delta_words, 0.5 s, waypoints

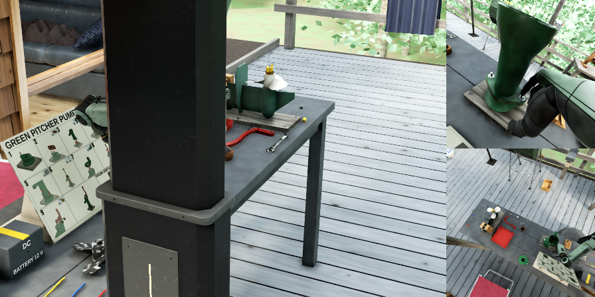R -218 885 1914, 7 97 24, 97 0 -26, 48, tips 19 11 148, 21 105 148, 8 52 89, -13 48 80. Base. Camera 1761, 0 38 92, 100 -1 0

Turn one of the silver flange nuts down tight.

R left 19 down 2 near 7 tipaway 0 close 4t500500500i498491501m500500500r500500500 B500500501
